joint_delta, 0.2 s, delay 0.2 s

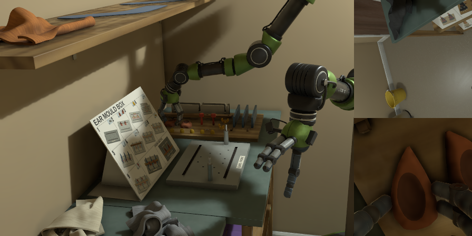R joints 32 28 55 -15 -46 -155, 589 -557 37, -1 1 -100, -65 76 2, 43, tips 0 -31 145, 12 27 146, -12 32 146. L joints 25 29 83 0 -105 0, 683 496 234, 66 30 -69, -63 -29 -72, 126, tips 0 75 145, 12 -74 147, -12 -74 147. Torso joints 718. Base. Camera 1176 1286 690, -30 -90 -31, -94 33 -5

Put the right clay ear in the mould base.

R462478590392367698485t500519495i500484495m500485497 L500500499500501500500 B500500500
